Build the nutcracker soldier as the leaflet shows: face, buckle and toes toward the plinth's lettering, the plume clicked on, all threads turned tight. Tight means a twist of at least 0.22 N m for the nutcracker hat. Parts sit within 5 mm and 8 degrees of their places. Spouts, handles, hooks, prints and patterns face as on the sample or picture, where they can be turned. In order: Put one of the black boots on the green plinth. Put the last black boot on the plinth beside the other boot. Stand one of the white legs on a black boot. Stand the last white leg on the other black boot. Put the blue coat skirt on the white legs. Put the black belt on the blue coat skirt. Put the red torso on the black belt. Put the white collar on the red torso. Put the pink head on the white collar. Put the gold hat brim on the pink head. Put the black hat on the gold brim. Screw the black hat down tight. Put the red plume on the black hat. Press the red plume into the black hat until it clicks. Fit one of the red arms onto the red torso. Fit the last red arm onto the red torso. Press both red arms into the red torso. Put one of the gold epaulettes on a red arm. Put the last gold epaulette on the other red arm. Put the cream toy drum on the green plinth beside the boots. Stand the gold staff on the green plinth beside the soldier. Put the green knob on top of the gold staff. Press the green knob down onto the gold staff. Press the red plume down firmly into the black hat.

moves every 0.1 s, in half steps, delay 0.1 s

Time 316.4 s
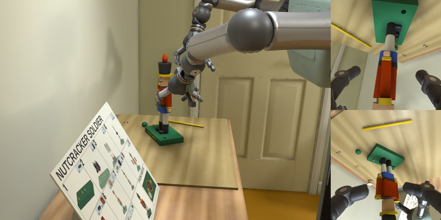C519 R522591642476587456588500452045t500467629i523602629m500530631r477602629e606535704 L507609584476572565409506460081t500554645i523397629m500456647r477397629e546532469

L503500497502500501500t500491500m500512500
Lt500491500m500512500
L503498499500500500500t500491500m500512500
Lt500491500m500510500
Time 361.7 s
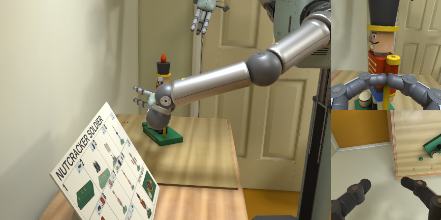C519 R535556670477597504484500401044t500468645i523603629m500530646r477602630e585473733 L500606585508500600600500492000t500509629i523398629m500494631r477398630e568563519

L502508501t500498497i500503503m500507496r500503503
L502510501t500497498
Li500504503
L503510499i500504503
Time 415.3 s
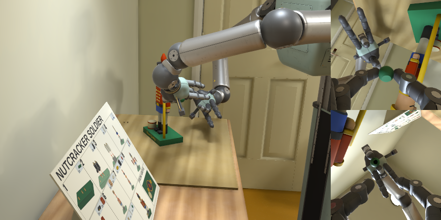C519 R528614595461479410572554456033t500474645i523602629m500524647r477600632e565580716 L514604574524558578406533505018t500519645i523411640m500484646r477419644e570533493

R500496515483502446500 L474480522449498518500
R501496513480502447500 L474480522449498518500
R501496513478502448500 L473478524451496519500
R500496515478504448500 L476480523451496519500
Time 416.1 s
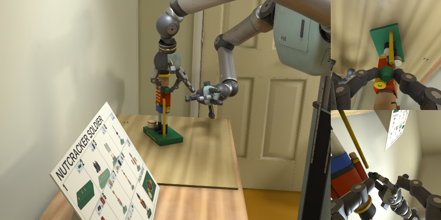C519 R527613602444490418581472449033t500474645i523602629m500524647r477600632e572578722 L501597582501597523401504488018t500519645i523411640m500484646r477419644e563503523

R502496512469508453500 L499498502492500503500
R500496511469508455500
R503496510471508460500
R503496510476506469500
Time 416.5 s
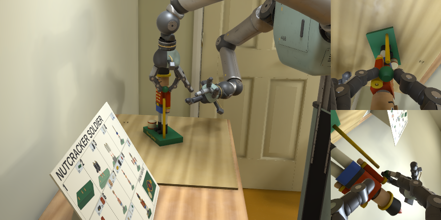C519 R527612605436492423561435456033t500474645i523602629m500524647r477600632e574579723 L501597582499598517401501487018t500519645i523411640m500484646r477419644e563501529

R501496507481504477500
R500498504488504487500
R502498501494502493500 L503498499
hold
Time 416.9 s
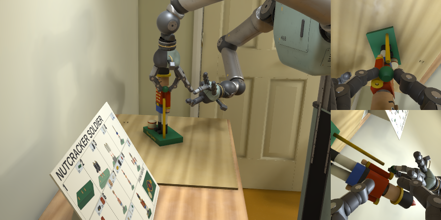C519 R526612606432493427549421463033t500474645i523602629m500524647r477600632e576580723 L501597582499598517401501487018t500519645i523411640m500484646r477419644e563501529

hold
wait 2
R503500497
R504500495 L503498497
hold
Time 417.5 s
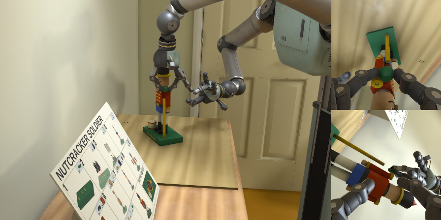C519 R527612606433493426548421463033t500474645i523602629m500524647r477600632e576580723 L501597582499598517401501487018t500519645i523411640m500484646r477419644e563501529

hold
hold
L503502499t500482492m500525488
L500508500t500480491m500527487
L499514502
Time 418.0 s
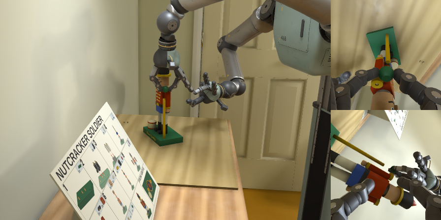C519 R527612606433493426548421463033t500474645i523602629m500524647r477600632e576580723 L501597582499598517401501487018t500519645i523411640m500484646r477419644e563501529

L499516502m500528487
L500516500
L501514498
L503512499
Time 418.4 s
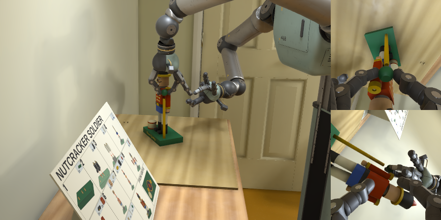C519 R527612606433493426548421463033t500474645i523602629m500524647r477600632e576580723 L500601583499598517401501487017t500518644i523411640m500484646r477419644e561504530

L503506499
L503502499
hold
hold
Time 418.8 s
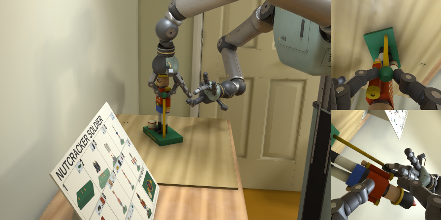C519 R527612606433493426548421463033t500474645i523602629m500524647r477600632e576580723 L500603583499598517401501487017t500518644i523411640m500484646r477419644e561505530

hold
L503500497
hold
L503502497
L503504499
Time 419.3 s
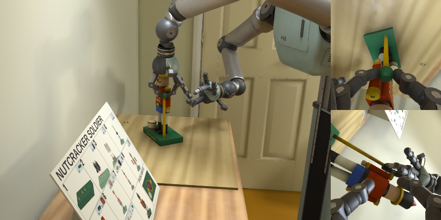C519 R527612606433493426548421463033t500474645i523602629m500524647r477600632e576580723 L500603583499598517401501487017t500518644i523411640m500484646r477419644e561505530

L503504499
L503502499
hold
hold
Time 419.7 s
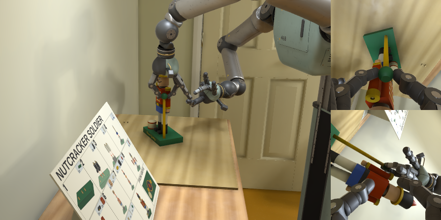C519 R527612606433493426548421463033t500474645i523602629m500524647r477600632e576580723 L500604583499598517401501487017t500518644i523411640m500483646r477419644e561505530

R501498498 L503502499
hold
L503504499
hold
hold
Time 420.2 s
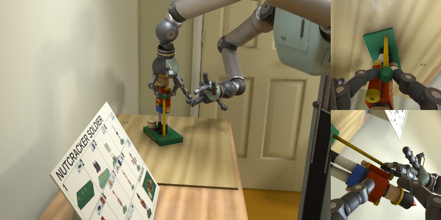C519 R527612606433493426548421463033t500474645i523602629m500524647r477600632e576580723 L500604583499598518401501487017t500518644i523411640m500483646r477419644e561506530

hold
Lt500490497m500515494
L503500499t500499500m500501500
Lt500501500m500499500
hold
Lt500501500
Lt500501500m500500499
Lt500505500i500499499m500496500r500499499
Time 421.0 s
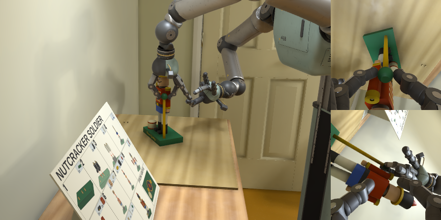C519 R527612606433493426548421463033t500474645i523602629m500524647r477600632e576580723 L500605583499598517401501487022t500520644i523411640m500481647r477419644e561506530

Lt500509500i500493495m500492500r500489493
Lr500487492
L503496497t500504500i500492494m500496500r500487491
Li500494495r500488491
